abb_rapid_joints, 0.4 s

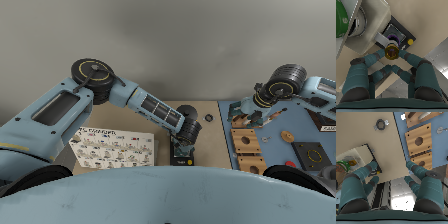R joints 54 87 -64 136 -99 84 -20, 331 -299 1058, 0 0 -100, -34 -94 0, 59, tips 19 -38 131, 19 37 131, -19 38 131, -19 -38 131. L joints 80 -4 -119 104 -109 66 -28, 254 -71 916, 2 -1 -100, -80 -60 -1, 24, tips 18 20 130, 19 -20 131, -19 -7 127, -19 6 126. Torso joints 840. Base. Head 0 62. Camera 118 -2 1521, 47 0 -88, 0 -100 0
T_ROB_R: MoveAbsJ [54.2,86.7,-64.5,136.2,-99.0,84.2,-20.5], vmax, fine, tool0;
T_ROB_R: g_MoveTo 58.6;
T_ROB_R: Set_thumb [18.5,-37.7,131.0];
T_ROB_R: Set_index [18.6,37.1,131.1];
T_ROB_R: Set_middle [-18.6,37.8,130.9];
T_ROB_R: Set_ring [-18.6,-37.7,130.8];
T_ROB_L: MoveAbsJ [80.4,-3.6,-118.8,104.4,-109.2,65.7,-28.1], vmax, fine, tool0;
T_ROB_L: g_MoveTo 23.7;
T_ROB_L: Set_thumb [18.5,19.9,130.3];
T_ROB_L: Set_index [18.6,-20.0,130.8];
T_ROB_L: Set_middle [-18.6,-6.8,126.7];
T_ROB_L: Set_ring [-18.6,6.0,126.5];
Set_torso [839.7];
Set_base [0.0,0.0,0.0];
Set_head [-0.1,61.9];

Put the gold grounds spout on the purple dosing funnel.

T_ROB_R: g_MoveTo 58.9;
T_ROB_R: Set_thumb [18.5,-37.4,131.2];
T_ROB_R: Set_index [18.6,37.4,131.1];
T_ROB_R: Set_middle [-18.6,37.9,130.9];
T_ROB_R: Set_ring [-18.6,-37.5,130.8];
T_ROB_L: MoveAbsJ [80.5,-3.9,-121.1,103.2,-109.7,62.8,-39.5], vmax, fine, tool0;
T_ROB_L: g_MoveTo 9.0;
T_ROB_L: Set_thumb [18.5,7.7,126.4];
T_ROB_L: Set_index [18.6,-1.1,123.8];
T_ROB_L: Set_middle [-18.6,-2.9,124.3];
T_ROB_L: Set_ring [-18.6,1.7,124.3];
Set_base [0.1,0.1,0.0];
